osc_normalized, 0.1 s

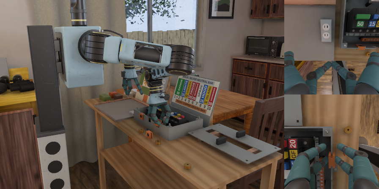R 369 -116 70, 3 -24 -97, -99 -13 0, 26, tips 19 -21 131, 19 21 131, -19 13 129, -19 -13 130. L 335 173 147, 0 0 -100, 12 -99 0, 112, tips 19 92 115, 19 -91 116, -19 -7 130, -19 7 130. Base. Camera -147 -1078 497, 39 88 -26, 91 -41 -2

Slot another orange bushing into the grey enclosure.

[0.001, -0.001, -0.027, 0.000, 0.000, 0.000, 0.53, 0.000, 0.000, 0.000, 0.000, 0.000, 0.000, 0.000, 0.000, 0.000, 0.000, 0.000, 0.000, 0.000, 0.000, 0.000, 0.000, 0.000, 0.000, -1.00, 0.000, 0.000, 0.000, 0.000, 0.000, 0.000, 0.000, 0.000, 0.000, 0.000, 0.000, 0.000, 0.000, 0.000, 0.000]
